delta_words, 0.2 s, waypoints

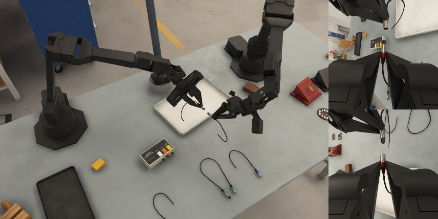R 127 779 660, 61 78 -15, -70 43 -56, 8. L 182 779 602, -80 60 -5, 53 74 42, 8. Camera 938, 0 77 63, 100 0 0

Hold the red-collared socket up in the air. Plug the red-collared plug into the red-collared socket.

R right 4 down 1 near 7 tipnear 1 tipright 1 close 8 L down 1 away 1 tipaway 0 close 8
